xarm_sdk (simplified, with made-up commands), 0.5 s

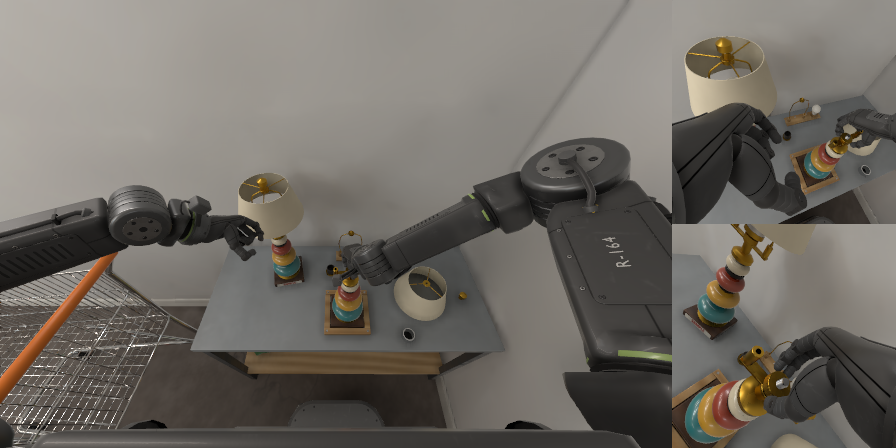R 452 -38 314, -1 0 -100, 96 27 -1, 29, tips 12 19 104, 20 60 105, 5 60 106, -8 33 54, -18 33 48. L 411 162 472, -25 -64 -72, -95 3 31, 23, tips 13 -15 91, 14 -64 91, 5 -37 63, -8 -33 55, -18 -33 50. Base. Head 0 48. Camera 133 2 857, 67 0 -74, 0 -100 0
right.set_servo_cartesian([452.3, -38.1, 314.1, -179.3, 0.0, 105.8])
right.set_gripper_position(301)
right.move_thumb(11.7, 18.6, 104.4)
right.move_index(20.1, 59.5, 105.5)
right.move_middle(5.3, 59.9, 105.7)
right.move_ring(-8.2, 33.4, 53.9)
right.move_little(-17.9, 33.0, 48.3)
left.set_servo_cartesian([411.2, 162.5, 472.3, 156.9, -38.2, -77.0])
left.set_gripper_position(245)
left.move_thumb(13.3, -14.5, 90.7)
left.move_index(13.7, -64.1, 91.3)
left.move_middle(5.0, -36.7, 62.9)
left.move_ring(-8.1, -33.4, 55.1)
left.move_little(-17.5, -32.5, 49.8)
base.move(0.0, 0.0, 0.0)
head.move(0.1, 47.9)

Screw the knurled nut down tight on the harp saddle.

right.set_servo_cartesian([453.4, -39.5, 314.1, -179.9, 0.0, 92.4])
right.set_gripper_position(95)
right.move_thumb(13.0, 27.4, 102.8)
right.move_index(19.4, 53.8, 104.5)
right.move_middle(5.3, 53.8, 104.5)
right.move_ring(-8.2, 33.4, 54.8)
right.move_little(-17.9, 33.0, 49.2)
left.set_servo_cartesian([411.1, 162.3, 472.0, 156.9, -38.2, -77.0])
left.set_gripper_position(252)
left.move_thumb(13.2, -14.6, 90.8)
left.move_middle(5.0, -36.7, 62.8)
left.move_ring(-8.1, -33.5, 55.1)
left.move_little(-17.6, -32.9, 49.5)
base.move(0.0, 0.1, 0.0)
